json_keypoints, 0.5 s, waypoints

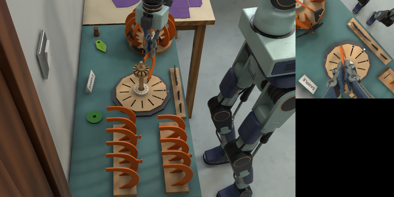R 439 -57 964, 3 6 -100, -79 61 1, 3. Base. Camera 641 892 1848, -13 -63 -76, -98 19 1
{"arm": {"points": [435.3, -64.1, 1083.6, 448.7, -64.2, 963.8, 430.3, -50.1, 964.0]}, "base": [0.0, 0.0, 0.000]}

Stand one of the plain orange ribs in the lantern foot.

{"arm": {"points": [434.8, -63.7, 1075.1, 447.5, -63.6, 955.3, 431.6, -51.4, 955.3]}, "base": [0.1, 0.0, 0.000]}
